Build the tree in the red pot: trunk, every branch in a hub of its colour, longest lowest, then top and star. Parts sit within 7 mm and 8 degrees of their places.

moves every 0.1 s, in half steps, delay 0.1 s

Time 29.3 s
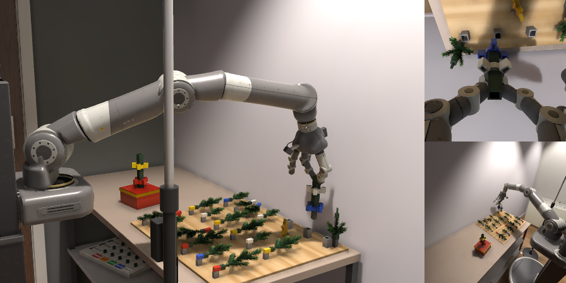C512 R585611640525594522454492588014t500480675i530598675m500517677r470603673e473539599

R439484535499514498500
R422478545499518498500
R414476551500520500500
R412476552498520501500
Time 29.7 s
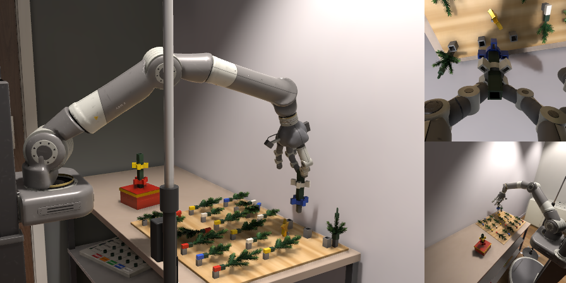C512 R571607649529594519465492593014t500480675i530594676m500517677r470608671e463523600

R412478552498520501500
R410476553499520503500
R410476553499520503500
R412478552498520501500
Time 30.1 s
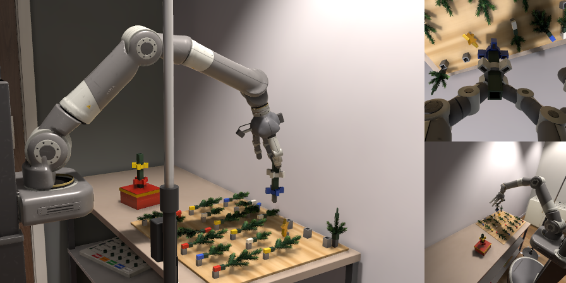C512 R551602660531594514480492598014t500480675i530594676m500517677r470608670e449507606

R412478552498520501500
R413476554498520501500
R412476552498520501500
R412478552499520503500
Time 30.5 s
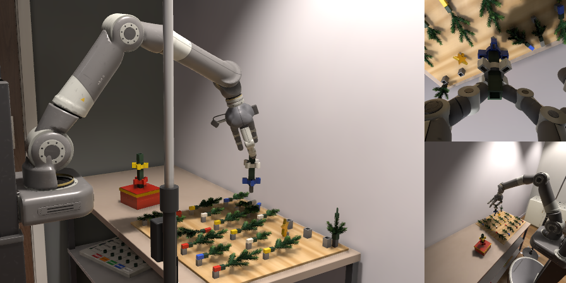C512 R532597672533594508496493600014t500480675i530594676m500517677r470608670e434498613

R413478554499520503500
R415478552498520501500
R413476554500520500500
R412476552500522500500
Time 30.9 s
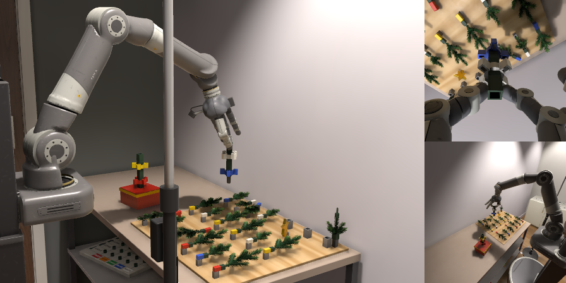C512 R512592683534594503511493599014t500480675i530594676m500517677r470608670e422494617

R412476552498522501500
R412478552498520501500
R413478554498520501500
R413478554498520501500
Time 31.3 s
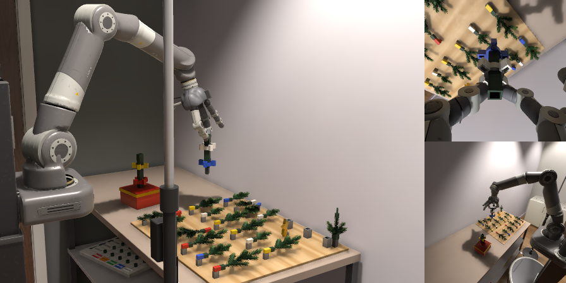C512 R492587695534594497528493596014t500480675i530594676m500517677r470608670e413491621

R413478554498520501500
R412478552500520500500
R412478552500520500500
R414478551498520501500
